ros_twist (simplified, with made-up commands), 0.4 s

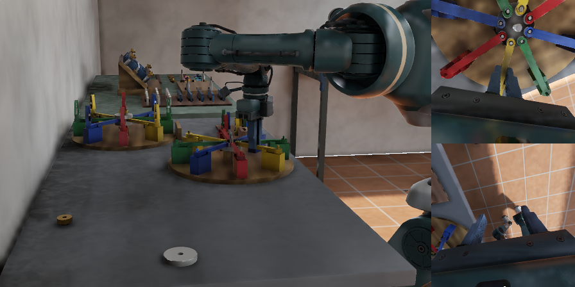R 499 -235 178, 1 0 -100, -46 -89 0, 69. L 423 159 73, 0 0 -100, 28 -96 0, 11. Base. Camera -636 1100 427, 77 -59 -24, -61 -79 0

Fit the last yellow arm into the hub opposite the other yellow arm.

right_twist: {linear: {x: 0.000, y: 0.000, z: 0.000}, angular: {x: 0.00, y: 0.00, z: 0.00}}
right_gripper: {position: 0.069}
left_twist: {linear: {x: 0.000, y: 0.000, z: -0.001}, angular: {x: 0.00, y: 0.00, z: 0.00}}
left_gripper: {position: 0.026}
cmd_vel: {linear: {x: 0.000, y: 0.000}, angular: {z: 0.000}}
